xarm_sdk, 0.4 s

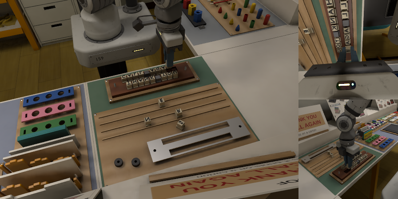R 365 175 861, 0 0 -100, -100 0 0, 14. Camera 922 -12 1349, -64 13 -75, 27 96 -6
arm.set_servo_cartesian([364.9, 175.1, 860.6, -179.9, 0.2, -90.2])
arm.set_gripper_position(106)

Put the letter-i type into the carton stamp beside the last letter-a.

arm.set_servo_cartesian([365.4, 175.2, 855.8, -179.9, 0.2, -90.2])
arm.set_gripper_position(0)
